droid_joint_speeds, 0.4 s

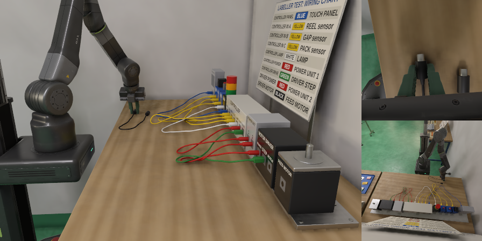R joints -54 32 108 25 24 -52, 322 331 865, 3 34 -94, 100 -9 0, 17. Torso joints 432. Base. Camera 455 -1025 1242, 6 95 -30, 100 -7 -1

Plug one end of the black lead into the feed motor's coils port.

[0.06, -0.22, 0.05, -0.14, 0.15, 0.16, 1.00, 0.000, 0.000, 0.000, 0.000]
